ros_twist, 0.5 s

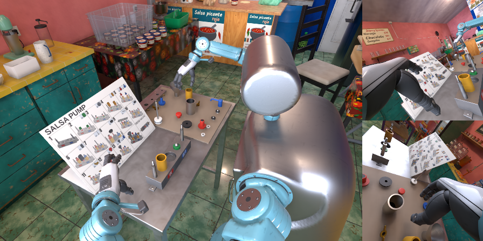R 509 -419 151, 0 1 -100, 68 74 0, 53, tips 15 13 124, 21 81 125, 4 81 125. L 487 193 176, 15 -62 -77, -64 53 -56, 96, tips 15 12 123, 21 -106 124, 4 -106 125. Base. Camera 153 509 730, 30 -71 -63, -93 -36 -3

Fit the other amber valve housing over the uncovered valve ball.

right_twist: {linear: {x: 0.025, y: -0.166, z: -0.088}, angular: {x: 0.00, y: -0.01, z: 0.17}}
right_gripper: {position: 0.053}
right_thumb: {thumb_x: 0.000, thumb_y: 0.000, thumb_z: 0.000}
right_index: {index_x: 0.000, index_y: 0.000, index_z: 0.000}
right_middle: {middle_x: 0.000, middle_y: 0.000, middle_z: 0.000}
left_twist: {linear: {x: 0.000, y: 0.000, z: 0.000}, angular: {x: 0.00, y: 0.00, z: 0.00}}
left_gripper: {position: 0.096}
left_thumb: {thumb_x: 0.000, thumb_y: 0.000, thumb_z: 0.000}
left_index: {index_x: 0.000, index_y: 0.000, index_z: 0.000}
left_middle: {middle_x: 0.000, middle_y: 0.000, middle_z: 0.000}
cmd_vel: {linear: {x: 0.000, y: 0.000}, angular: {z: 0.000}}
